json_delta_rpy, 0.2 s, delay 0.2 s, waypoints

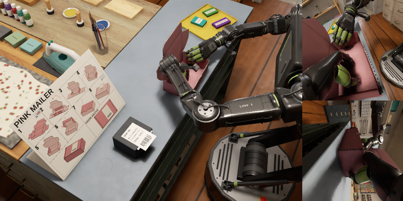R 463 -146 892, 80 10 -60, 10 95 30, 8, tips 15 39 122, 22 61 124, 4 64 124, -13 66 122, -28 66 110. L 462 4 881, -20 7 -98, 2 100 7, 45, tips 15 -17 125, 21 -77 126, 4 -77 125, -13 -78 121, -28 -80 109. Base. Camera 341 942 1955, 18 -59 -79, -96 -28 -1

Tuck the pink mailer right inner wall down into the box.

{"right": {"position": {"x": 0.3, "y": -1.8, "z": -11.2}, "rotation": {"roll": -2.1, "pitch": -3.7, "yaw": 0.3}, "grip": 0.01, "thumb": {"thumb_x": 1.8, "thumb_y": 11.0, "thumb_z": -3.0}, "index": {"index_x": -0.6, "index_y": -6.8, "index_z": -2.2}, "middle": {"middle_x": 0.0, "middle_y": -2.7, "middle_z": 0.1}, "ring": {"ring_x": 0.9, "ring_y": -4.3, "ring_z": -1.2}, "little": {"little_x": 1.0, "little_y": -1.5, "little_z": -0.2}}, "left": {"position": {"x": -4.5, "y": 1.3, "z": -15.3}, "rotation": {"roll": 2.0, "pitch": 1.8, "yaw": -0.7}, "grip": 0.57, "thumb": {"thumb_x": 0.1, "thumb_y": 0.5, "thumb_z": -0.8}, "index": {"index_x": 0.1, "index_y": 0.0, "index_z": -0.3}, "middle": {"middle_x": 0.0, "middle_y": -18.0, "middle_z": 4.0}, "ring": {"ring_x": -0.1, "ring_y": -1.0, "ring_z": 0.8}, "little": {"little_x": 0.0, "little_y": 0.2, "little_z": 0.0}}, "base": {"forward": 0.0, "left": 0.1, "turn_left": 0.0}}
